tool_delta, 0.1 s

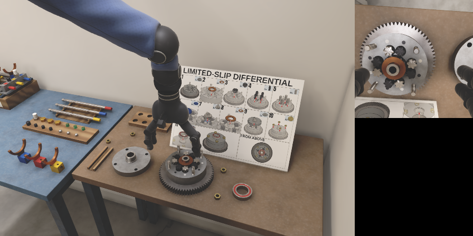R -46 611 722, 1 100 0, -93 0 37, 134, tips 0 -80 177, 15 76 179, -15 78 179. Base. Camera 1524, -3 57 82, 100 6 0

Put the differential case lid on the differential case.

R501533509500500492512t500495500i500508500m500506499 B500500500
